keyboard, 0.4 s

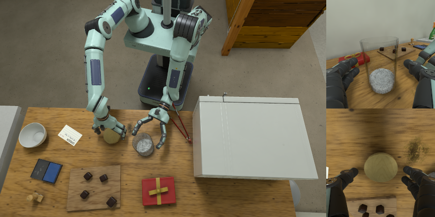R -314 1027 257, -3 97 -24, 99 0 -12, 120, tips 0 -72 177, 15 71 178, -15 71 178. L -103 974 214, -47 17 -87, -88 0 47, 123, tips 0 74 177, 15 -71 178, -15 -71 178. Camera 1975, -2 93 37, 100 2 0

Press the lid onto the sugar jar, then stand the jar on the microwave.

R> f16 x6 thumb 0 1 0 index 0 -1 0 middle 0 -1 0 L> a11 f5 s22 x7 thumb 0 -1 0 index 0 2 0 middle 0 2 0
